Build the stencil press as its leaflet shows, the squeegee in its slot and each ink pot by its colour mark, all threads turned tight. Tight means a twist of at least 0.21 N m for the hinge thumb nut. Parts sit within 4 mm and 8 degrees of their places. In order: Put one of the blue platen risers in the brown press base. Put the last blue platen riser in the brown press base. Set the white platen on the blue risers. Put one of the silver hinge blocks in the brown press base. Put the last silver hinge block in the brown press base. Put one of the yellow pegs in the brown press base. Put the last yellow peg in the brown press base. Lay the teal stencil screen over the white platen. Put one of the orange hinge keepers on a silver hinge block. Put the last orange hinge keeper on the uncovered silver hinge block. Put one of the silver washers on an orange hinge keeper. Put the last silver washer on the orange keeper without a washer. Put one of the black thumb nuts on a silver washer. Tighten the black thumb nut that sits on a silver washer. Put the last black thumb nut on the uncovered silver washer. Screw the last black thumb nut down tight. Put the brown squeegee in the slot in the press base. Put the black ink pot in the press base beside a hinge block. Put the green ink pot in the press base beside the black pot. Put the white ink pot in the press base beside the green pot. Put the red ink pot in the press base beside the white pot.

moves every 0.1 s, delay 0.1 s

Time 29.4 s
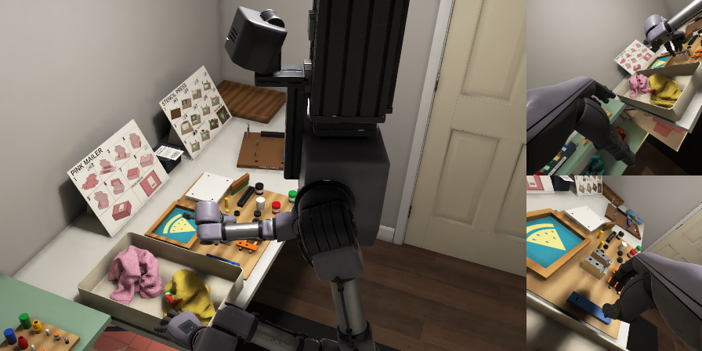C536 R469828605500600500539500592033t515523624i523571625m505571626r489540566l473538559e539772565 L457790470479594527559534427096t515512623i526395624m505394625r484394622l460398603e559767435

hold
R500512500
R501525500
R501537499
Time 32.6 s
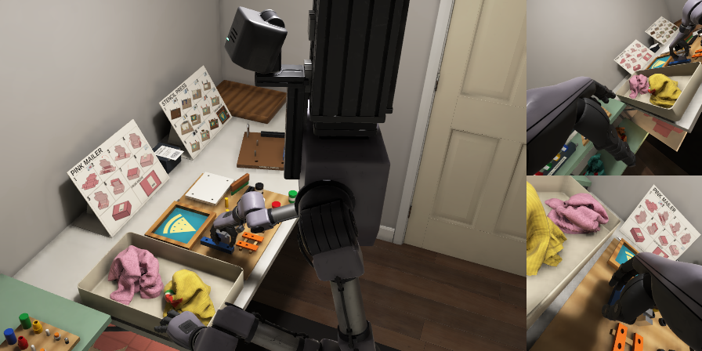C536 R472839612500600501405500533036t515521624i523572625m505573626r489540566l473538559e570763590 L457790470479594527559534427096t515512623i526395624m505394625r484394622l460398603e559767435

R503501507499464500500
R503501507499464500500
R503501508499464500500
R503500508499463500500
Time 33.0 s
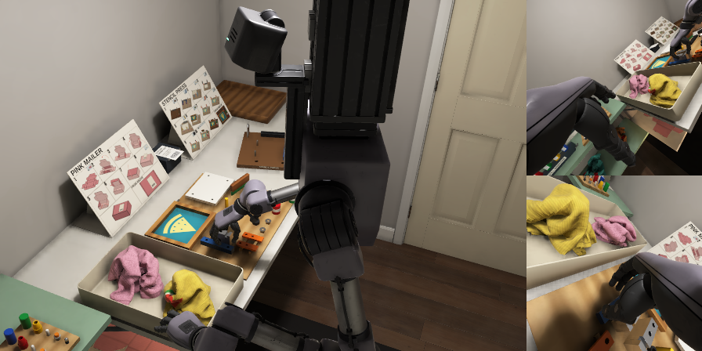C536 R474840615500600501402500482036t515521624i523572625m505573626r489540566l473538559e570757606 L457790470479594527559534427096t515512623i526395624m505394625r484394622l460398603e559767435

R503500507499464499500
R503501507499464499500
R502501507499465500500
R502501507499466500500
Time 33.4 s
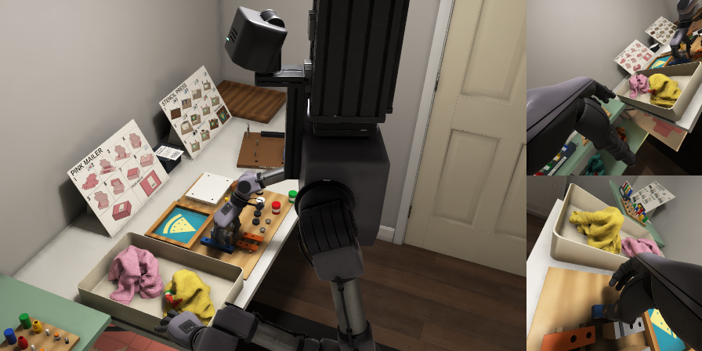C536 R475840618500600501423501436036t515521624i523572625m505573626r489540566l473538559e561751620 L457790470478594527559534427096t515512623i526395624m505394625r484394622l460398603e559767435

R501502505499469499500
R501504504499475499500
R501506503499483499500
hold
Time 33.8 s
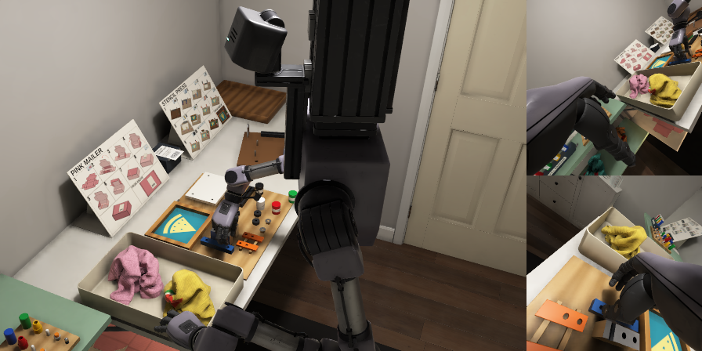C536 R475841620500600500454500411036t515521624i523572625m505573626r489540566l473538559e551751622 L457790470478594527559534427096t515512623i526395624m505394625r484394622l460398603e560767435

R500502500
hold
R500500500500500500500
hold
R500501501
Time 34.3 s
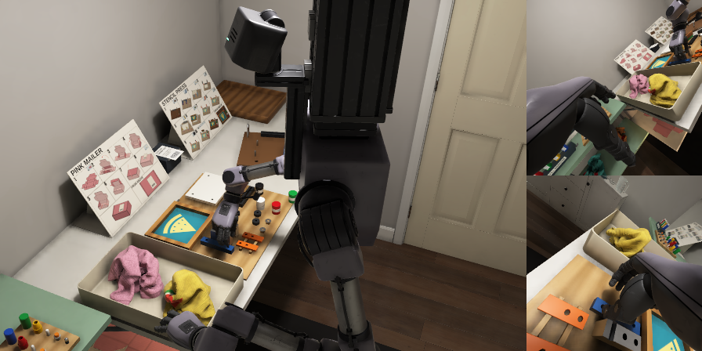C536 R476842620500600500458500409036t515521624i523572625m505573626r489540566l473538559e549753621 L457790470478594527559534427096t515512623i526395624m505394625r484394622l460398603e559767435

R500505504
R499510506
R498516505
R499521502
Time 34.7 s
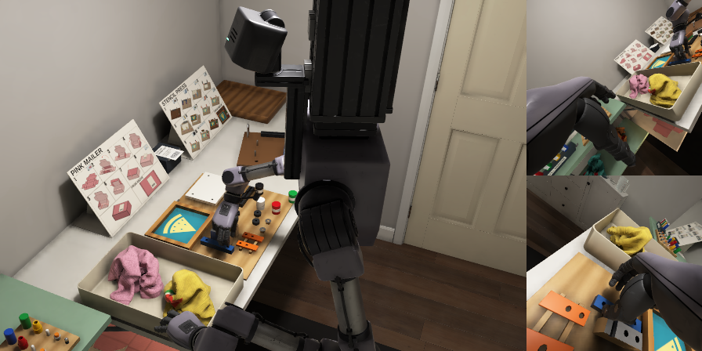C536 R475844621500600500458500409036t515521624i523572625m505573626r489540566l473538559e547753621 L457790470478594527559534427096t515512623i526395624m505394625r484394622l460398603e559767435

R500521500500499500500
R501518500
R500514500
R500511500
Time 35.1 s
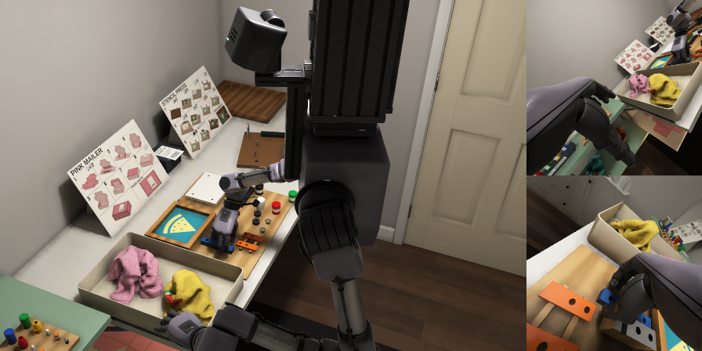C536 R475852622500600500458500409036t515521624i523572625m505573626r489540566l473538559e541757616 L457790470478594527559534427096t515512623i526395624m505394625r484394622l460398603e559767435

hold
hold
R500500500
Rt500502500i500499500m500498500
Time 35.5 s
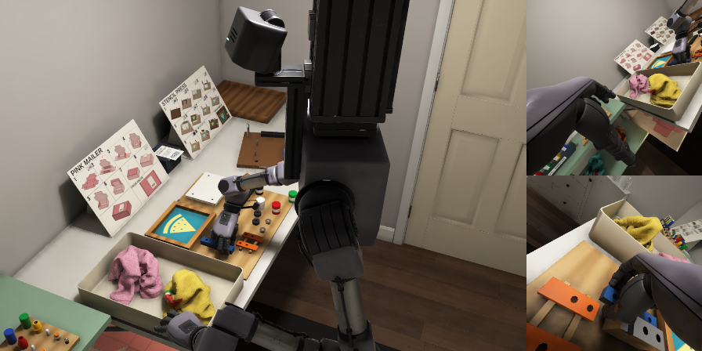C536 R475855622500600500458500409036t515521624i523572625m505573626r489540566l473538559e539758615 L457790470478594527559534427096t515512623i526395624m505394625r484394622l460398603e559767435

Rt500505500i500496500m500494500
hold
Rt500504500i500496500m500494499
Rt500504500i500496500m500494499
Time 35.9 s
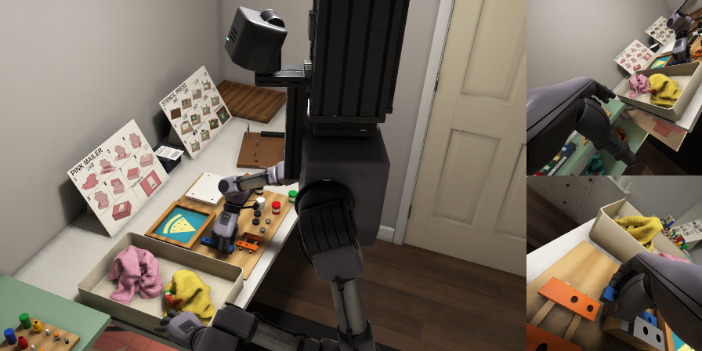C536 R475855622500600500458500409027t515526624i522568625m505567626r489540566l473538559e539758614 L457790470478594527559534427096t515512623i526395624m505394625r484394622l460398603e559767435

Ri500496500m500495500
Rt500499500i500496500m500501500
Ri500496500m500501500
Rt500506499i500498500m500496499
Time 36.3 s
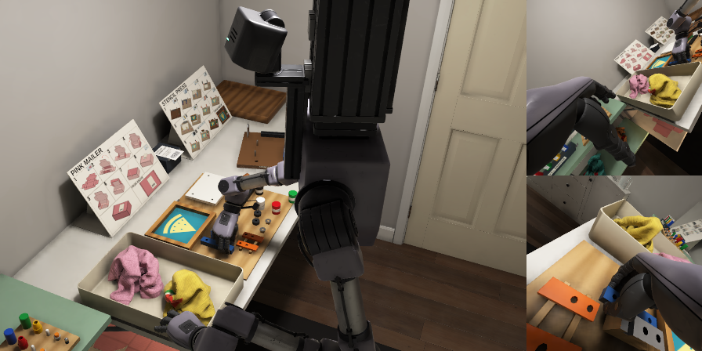C536 R475855622500600500458500409024t515526624i522564625m505565625r489540566l473538559e539758614 L457790470478594527559534427096t515512623i526395624m505394625r484394622l460398603e559767435

Rt502521494i499493497m500489496r500501498l500500498
Rt503533488i499487495m500484493r500500497
Rt504535485i499484494m500483492r500500497l500500497
Rr500500497
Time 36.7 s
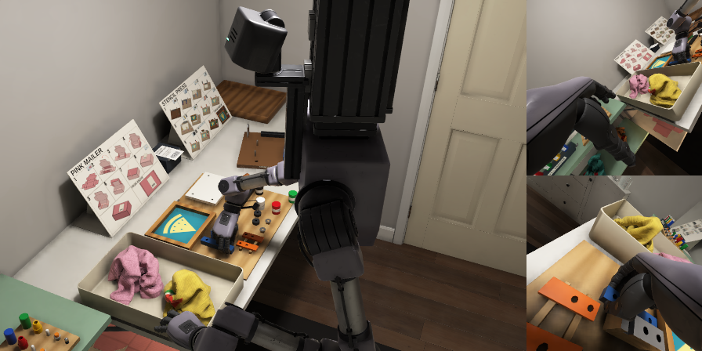C536 R475855622500600500458500409019t515529624i522563625m505563625r489540564l473538557e539758614 L457790470478594527559534427096t515512623i526395624m505394625r484394622l460398603e559767435

Rt504533486r500500497l500500498
Rr500500497l500500498
Ri499483494m500482492r500500497l500500498
hold
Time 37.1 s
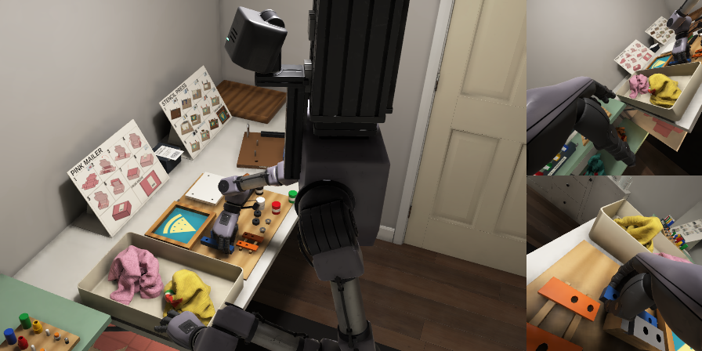C536 R475855622500600500458500409019t515530624i522564625m505563625r489540560l473538555e539758614 L457790470478594527559534427096t515512623i526395624m505394625r484394622l460398603e559767435

R500499500r500501497l500501498
R500491501
R500481501
R500468501r500501499l500501498
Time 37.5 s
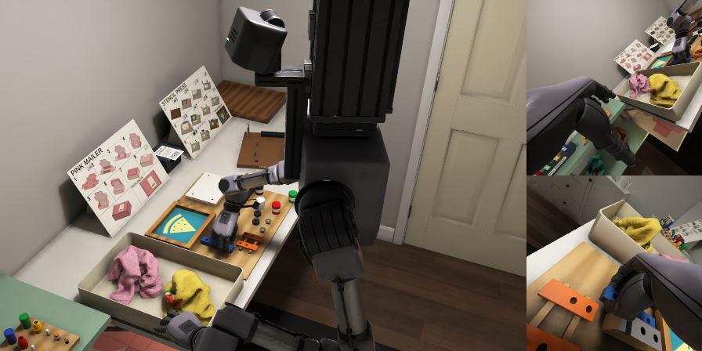C536 R475854622500600500458500409019t515530624i522564625m505563625r488541557l473539553e540758615 L457790470478594527559534427096t515512623i526395624m505394625r484394622l460398603e559767435

R500458500
R500453501
R500454500
R500463500
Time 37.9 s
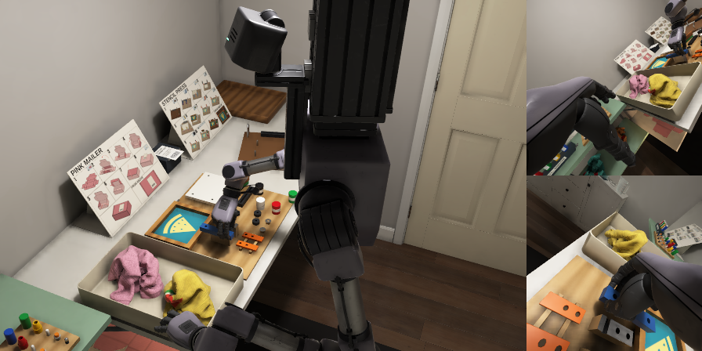C536 R475838622500600501458501409019t515530624i522564625m505563625r488542556l472539551e549750625 L457790470479594527559534427096t515512623i526395624m505394625r484394622l460398603e559767434

R500471499
R500485500
hold
R500500499
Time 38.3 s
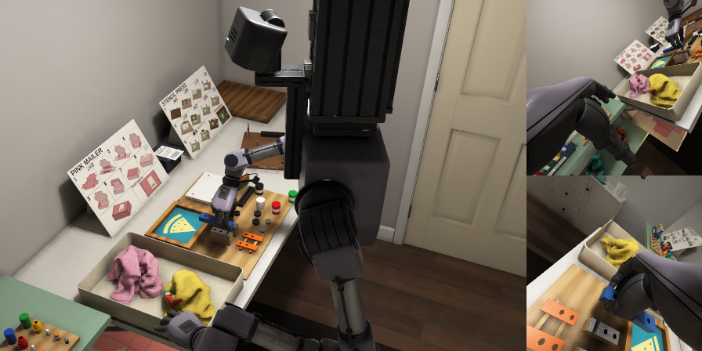C536 R475826622500600500458500409019t515530624i522564625m505563625r488542556l472539551e553740634 L457790470479594527559534427096t515512623i526395624m505394625r484394622l460398603e559767434

hold
hold
B499497500
B498491500
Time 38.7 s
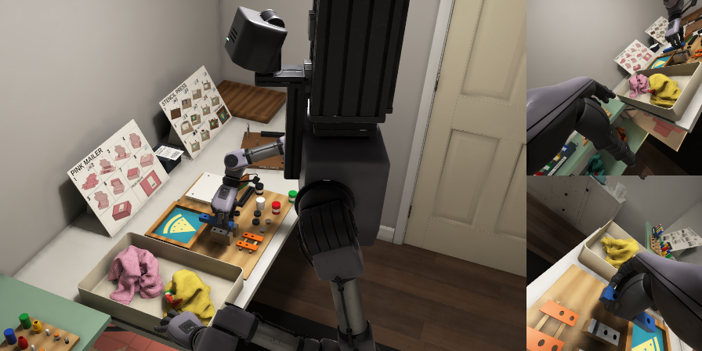C536 R475826622500600500458500409019t515530624i522564625m505563625r488542556l472539551e553740634 L457790470479594527559534427096t515512623i526395624m505394625r484394622l460398603e559767435

B497484500
R500499502 B496478500
B494472500
B492466500
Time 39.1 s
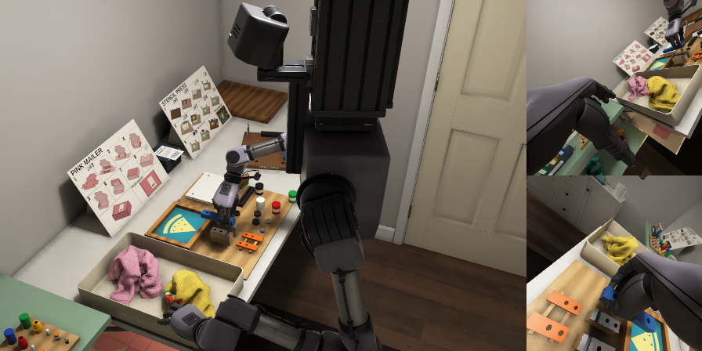C536 R477826629500600500458500409019t515530624i522564625m505563625r488542556l472539551e554740639 L459790477478594527559534427096t515512623i526395624m505394625r484394622l460398603e561767440

B491459500
B490454500
B489449500
B489446500
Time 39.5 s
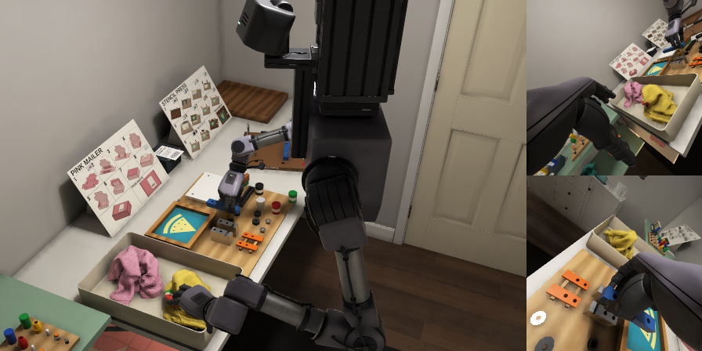C536 R480826643500600500458500409019t515530624i522564625m505563625r488542556l472539551e558740655 L462790492479594527559534427096t515512623i526395624m505394625r484394622l460398603e564767456

B488441500
B487436500
B485432501
B485430501
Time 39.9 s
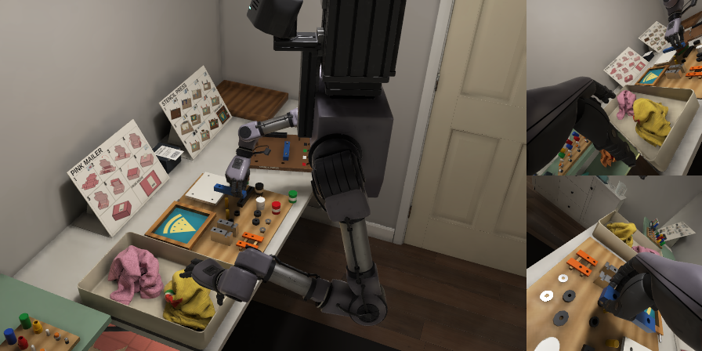C536 R486826671500600500458500409019t515530624i522564625m505563625r488542556l472539551e563740679 L468790519479594527559534427096t515512623i526395624m505394625r484394622l460398603e570767480

B485428500
B484427500
B484426500
B484426500
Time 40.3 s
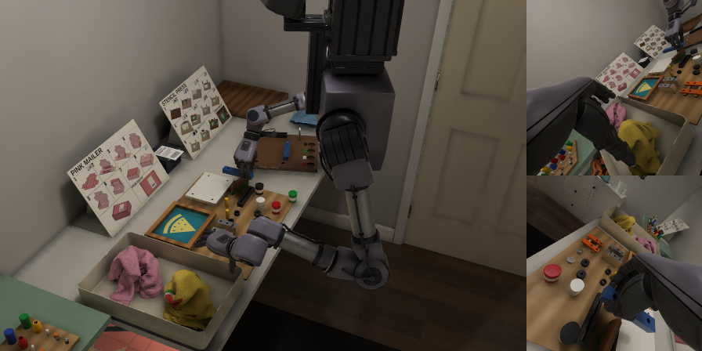C536 R492826697500600500459500409019t515530624i522564625m505563625r488542556l472539551e570740709 L474790545478594527559534427096t515512623i526395624m505394625r484394622l460398603e577767510

B484425500
B484424500
B484424500
B484427500
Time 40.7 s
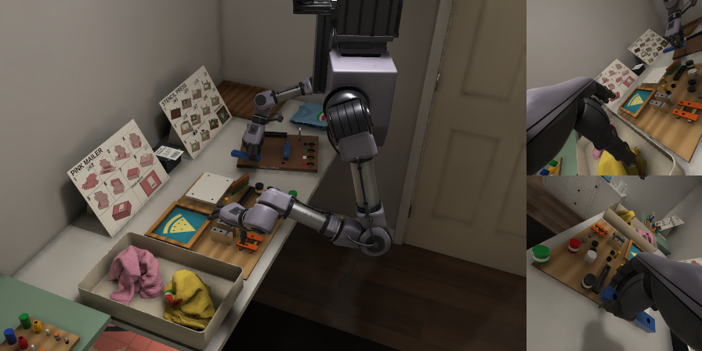C536 R500826732500600500459500409019t515530624i522564625m505563625r488542556l472539551e577740740 L482790580479594527559534427096t515512623i526395624m505394625r484394622l460398603e584767541

B485430501
B486432501
B487436500
B487439500
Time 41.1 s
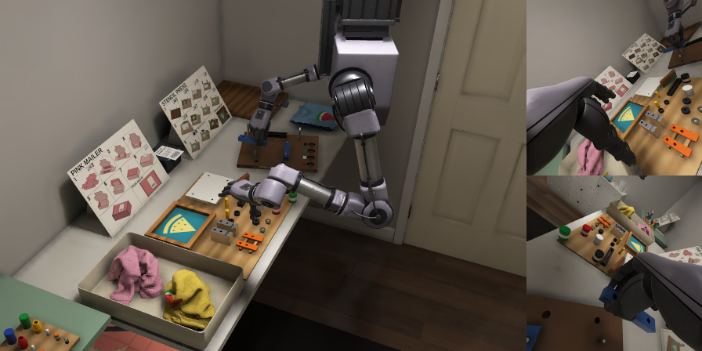C536 R506826760500600500459500409019t515530624i522564625m505563625r488542556l472539551e583740769 L489790608478594527559534427096t515512623i526395624m505394625r484394622l460398603e591767570

B487443500
B489449500
B490453500
B491459500
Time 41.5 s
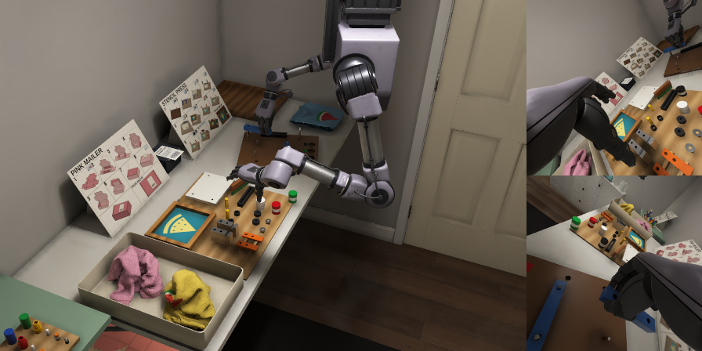C536 R511826781500600500459500409019t515530624i522564625m505563625r488542556l472539551e588740793 L494790629478594527559534427096t515512623i526395624m505394625r484394622l460398603e596767594

B492464500
B494470500
Rm500481490r500501499l500501500 B496477500
B497484500
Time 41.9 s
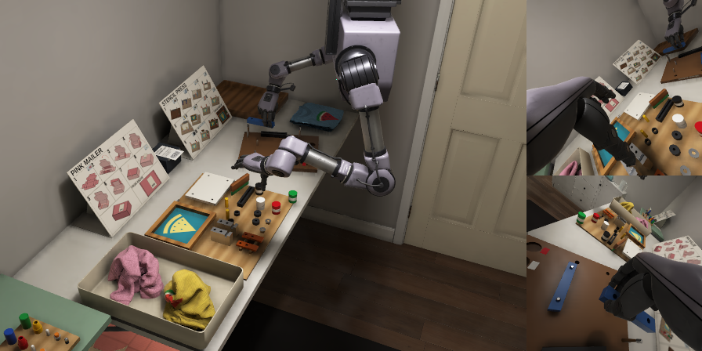C536 R515826797500600500459500409019t515530624i522564625m505563625r488542556l472539551e592740808 L497790645478594527559534427096t515512623i526395624m505394625r484394622l460398603e599767609

B497490500
hold
hold
hold
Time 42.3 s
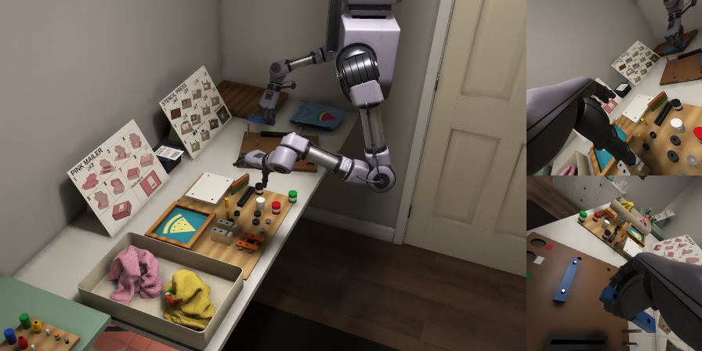C536 R516826801500600500459500409019t515529624i522563625m505563625r488543555l472540551e593740813 L498790649478594527559534427096t515512623i526395624m505394625r484394622l460398603e601767614

hold
hold
hold
R496501495500506500500
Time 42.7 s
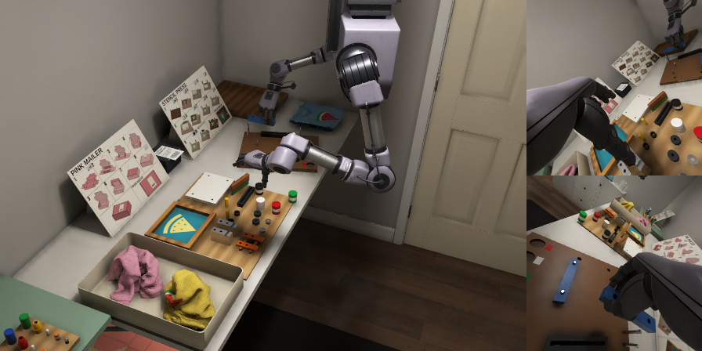C536 R516826801500600500459500409019t515529624i522563625m505563625r488543555l472540551e593740813 L498790649478594527559534427096t515512623i526395624m505394625r484394622l460398603e601767614

R492502489500513500500
R488504481500520500500
R485504477500525500500
R482505473500529501500
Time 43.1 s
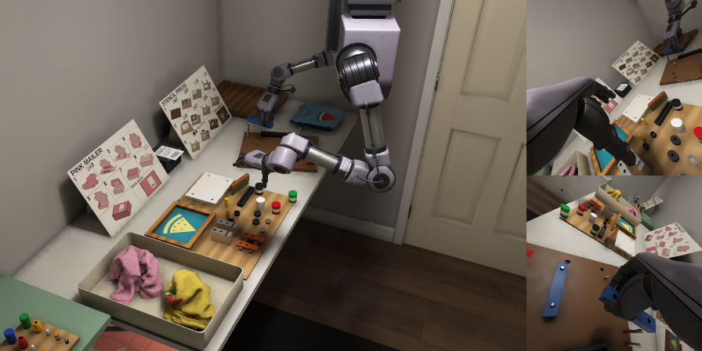C536 R513827797501600500445500417019t515529624i522563625m505563625r488543555l472540551e595742810 L498790649478594527559534427096t515512623i526395624m505394625r484394622l460398603e601767614

R481505471501531501500
R479505470501533501500
R479505471500533501500
R481509473500533501500
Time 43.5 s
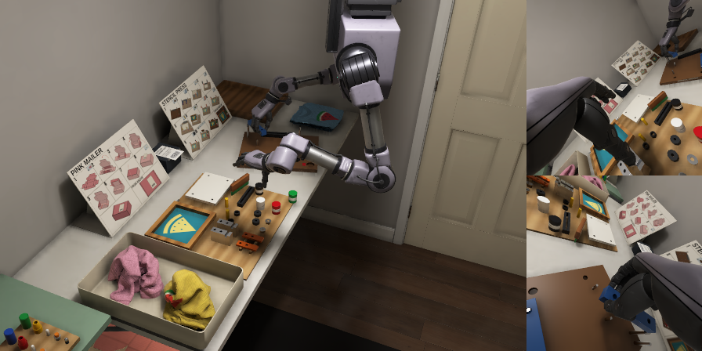C536 R504829784500600500412500453019t515529624i522563625m505563625r488543555l472540551e601755794 L498790649478594527559534427096t515512623i526395624m505394625r484394622l460398603e601767614

R483515475501532500500
R487521481501530500500
R491524488501527500500
R497523494501518500500
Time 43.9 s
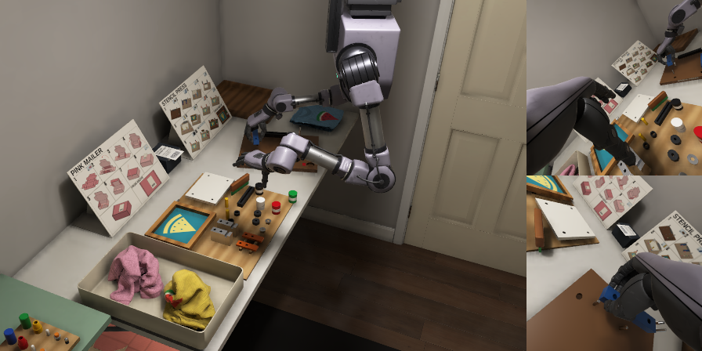C536 R498836775500600499400500495019t515529624i522563625m505563625r488543555l472540551e600767768 L498790649478594527559534427096t515512623i526395624m505394625r484394622l460398603e601767614

R499520497501511500500
R500512499
R500505500
R500501500501500501500
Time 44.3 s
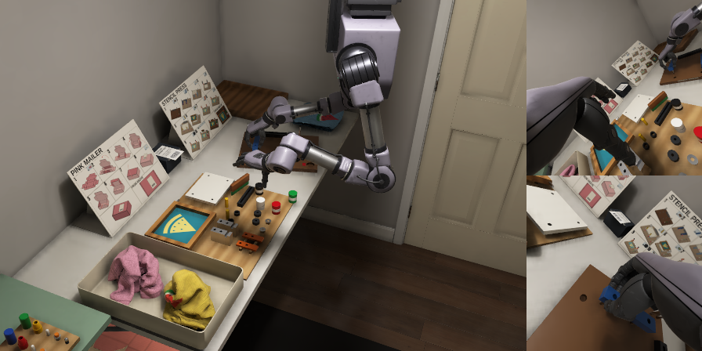C536 R498843774500600499400500509019t515529624i522563625m505563625r488543555l472540551e597770758 L498790649478594527559534427096t515512623i526395624m505394625r484394622l460398603e601767614

hold
R500500500
hold
R499501500502500500500
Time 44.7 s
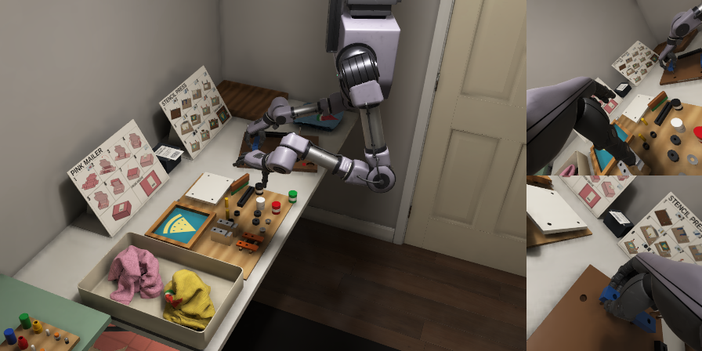C536 R497843774500600500400500509019t515529624i522563625m505563625r488543555l472540551e597770758 L498790649478594527559534427096t515512623i526395624m505394625r484394622l460398603e601767614

R499503500504499500500
R499505499
R500505500
R500505500
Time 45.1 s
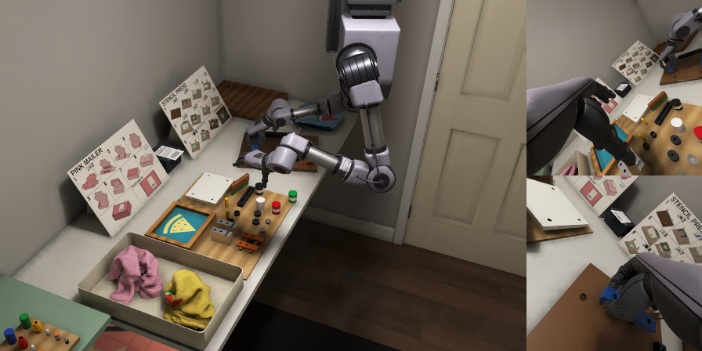C536 R497844774500600503400499508019t515529624i522563625m505563625r488543555l472540551e597770757 L498790649478594527559534427096t515512623i526395624m505394625r484394622l460398603e601767614

R500506500
R500506500
R500506500t505532486i499484494
R500506500
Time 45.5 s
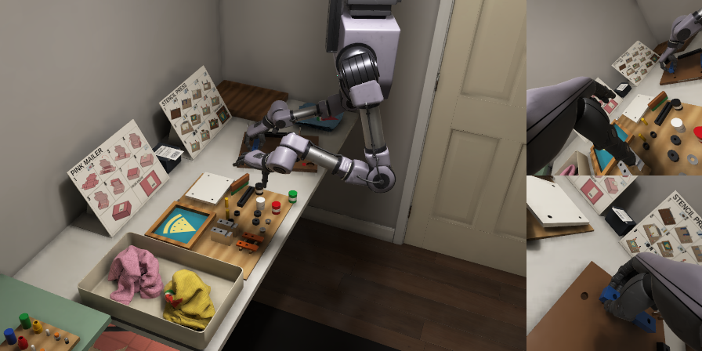C536 R497846774500600503400499508019t515529624i522563625m505563625r488543555l472540551e596770756 L498790649478594527559534427096t515512623i526395624m505394625r484394622l460398603e601767614

R500506500
R500506500
R500506500
R500506500
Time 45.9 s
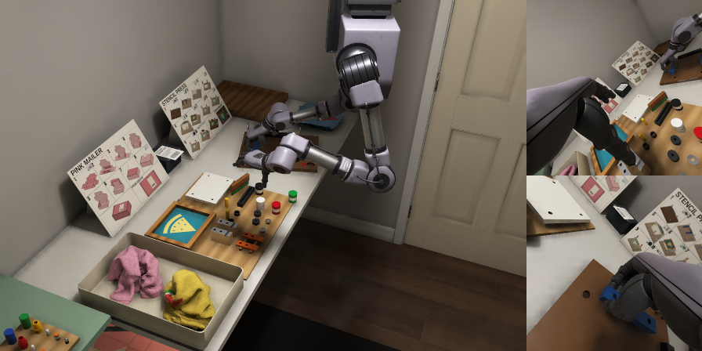C536 R497849774500600503400499508019t516529624i522563625m505563625r488543555l472540551e595771756 L498790649478594527559534427096t515512623i526395624m505394625r484394622l460398603e601767614

R500505500
R500506500
R500506500
R500505500
